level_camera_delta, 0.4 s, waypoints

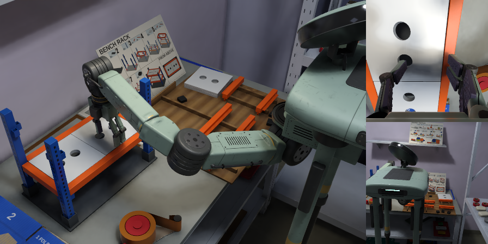R -222 860 989, 3 100 2, 80 -2 -59, 80. Base. Camera 1043, 1 63 78, 100 -2 0

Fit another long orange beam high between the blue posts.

R492451549503459505500 B500500500
